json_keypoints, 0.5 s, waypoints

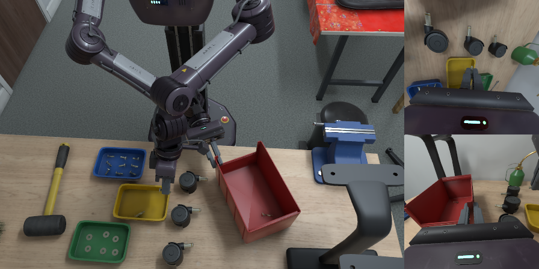R 599 182 100, 89 42 -18, 42 -90 -3, 9. L 702 52 127, 37 -11 -92, 93 6 37, 5. Camera 1050 213 936, -54 -8 -83, -9 100 -4
{"right": {"points": [492.8, 131.5, 120.9, 593.3, 195.4, 100.2, 605.7, 169.1, 99.5]}, "left": {"points": [656.8, 65.2, 237.8, 713.1, 52.5, 131.9, 690.4, 51.0, 122.8]}}

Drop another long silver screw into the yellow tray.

{"right": {"points": [492.8, 130.8, 121.2, 593.3, 194.5, 100.4, 605.2, 169.2, 99.5]}, "left": {"points": [657.7, -2.3, 171.1, 717.6, -20.6, 67.9, 693.7, -22.2, 57.7]}}
